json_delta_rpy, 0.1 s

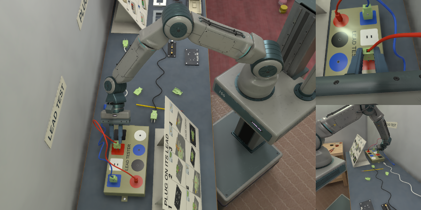R 646 -169 110, 45 58 -69, 78 -63 -2, 20. Base. Camera 844 381 1238, -32 -44 -84, -80 60 -1

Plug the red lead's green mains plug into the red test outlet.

{"arm": {"position": {"x": -0.4, "y": -0.8, "z": -3.1}, "rotation": {"roll": 0.4, "pitch": -0.1, "yaw": 0.2}, "grip": 0.01}}
